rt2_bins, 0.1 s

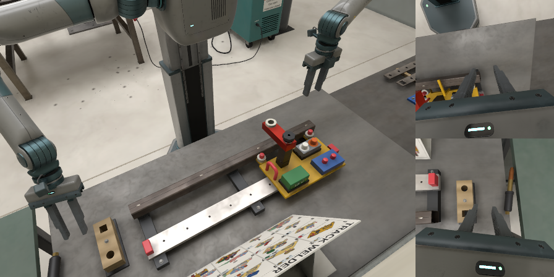R 461 -670 106, 45 -11 -89, -24 -97 0, 40. L 424 282 178, 0 0 -100, 4 100 0, 50. Base. Camera 926 -448 835, -58 30 -76, 51 86 -5

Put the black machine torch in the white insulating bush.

0 127 111 124 128 125 128 176 128 128 128 128 128 128 156 128 128 128
